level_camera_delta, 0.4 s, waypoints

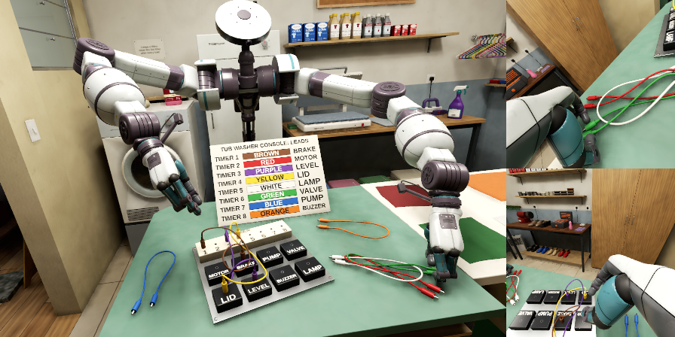R -167 316 616, 50 86 6, 11 1 -99, 14, tips 21 34 153, 23 82 155, 9 54 92. L 437 532 573, 1 100 -1, 29 1 96, 12, tips 24 -36 133, 26 -81 135, 9 -54 93. Base. Camera 536, -2 35 94, 100 7 0

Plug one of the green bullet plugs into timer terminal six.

R500501500500500500501t500500500i500500500m500500500 L502500500501500501503t500502500i499498500m500500498 B500500500
